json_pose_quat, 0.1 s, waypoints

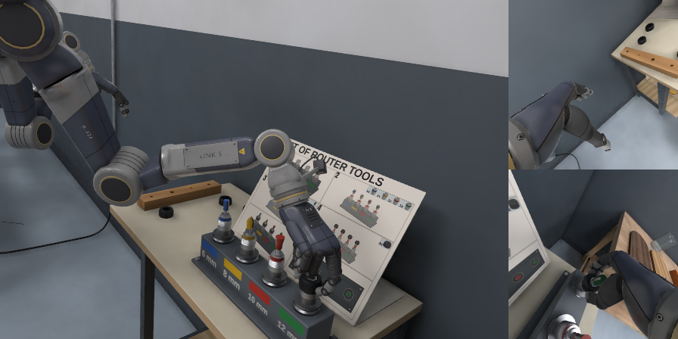R 440 -565 130, 1 0 -100, 5 -100 0, 34, tips 10 23 124, 25 70 125, 7 73 126, -10 41 57, -21 40 52. L 384 339 219, 0 0 -100, -98 19 0, 96, tips 15 12 123, 21 -106 124, 4 -106 125, -13 -107 122, -28 -104 102. Base. Camera -28 -929 529, 61 72 -34, 78 -61 11
{"right": {"position": [0.440, -0.565, 0.130], "rotation": [0.001, 1.000, 0.027, 0.003], "gripper": 0.034, "thumb": [0.010, 0.023, 0.124], "index": [0.025, 0.070, 0.125], "middle": [0.007, 0.073, 0.126], "ring": [-0.010, 0.041, 0.057], "little": [-0.021, 0.040, 0.052]}, "left": {"position": [0.384, 0.339, 0.219], "rotation": [0.001, 0.636, -0.772, 0.000], "gripper": 0.096, "thumb": [0.015, 0.012, 0.123], "index": [0.021, -0.106, 0.124], "middle": [0.004, -0.106, 0.125], "ring": [-0.013, -0.107, 0.122], "little": [-0.028, -0.104, 0.102]}, "base": [0.000, 0.000, 0.000]}

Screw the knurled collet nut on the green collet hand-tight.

{"right": {"position": [0.438, -0.564, 0.129], "rotation": [-0.001, 0.995, -0.101, 0.000], "gripper": 0.019, "thumb": [0.020, 0.044, 0.119], "index": [0.022, 0.061, 0.123], "middle": [0.006, 0.060, 0.121], "ring": [-0.011, 0.042, 0.056], "little": [-0.021, 0.041, 0.051]}, "left": {"position": [0.383, 0.339, 0.219], "rotation": [0.001, 0.636, -0.772, 0.001]}, "base": [0.000, 0.000, -0.001]}
